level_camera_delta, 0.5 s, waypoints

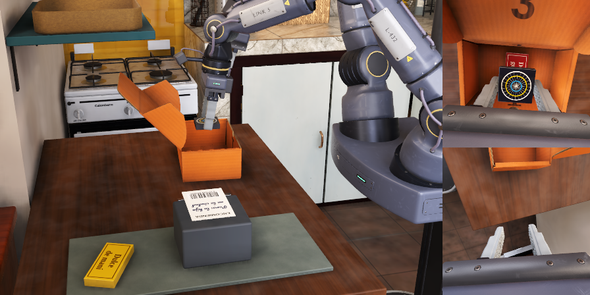R -12 361 1483, -28 96 -3, -95 -28 -15, 41. L -37 429 1261, -17 99 -2, -13 0 99, 56. Base. Camera 540, 0 37 93, 100 1 0

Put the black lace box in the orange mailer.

R500500500 L498549500500500500498 B500500500
